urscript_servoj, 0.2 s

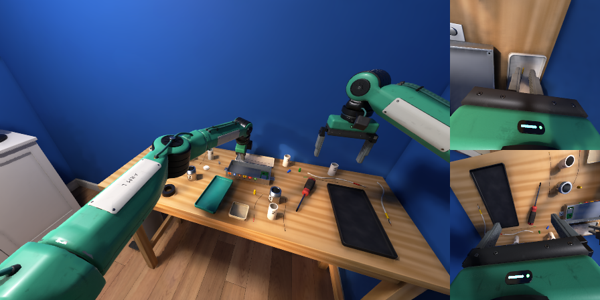R joints 94 30 -71 79 89 -111 50, 669 -183 237, 0 0 -100, 0 100 0, 110. L joints 89 8 -101 32 91 -65 -65, 888 154 26, 33 -1 -94, 94 -1 33, 18. Torso joints 524. Camera 143 26 536, 81 25 -53, 29 -96 0
servoj([1.6390, 0.5212, -1.2360, 1.3839, 1.5576, -1.9425, 0.8693]) # right
rq_move(0) # right
servoj([1.5474, 0.1378, -1.7703, 0.5582, 1.5904, -1.1274, -1.1314]) # left
rq_move(212) # left
set_torso([0.524])

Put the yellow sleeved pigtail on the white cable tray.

servoj([1.6416, 0.5205, -1.2350, 1.3829, 1.5589, -1.9451, 0.8695]) # right
servoj([1.6028, 0.1784, -1.8299, 0.6545, 1.6364, -1.1332, -1.0824]) # left
rq_move(189) # left
set_torso([0.522])
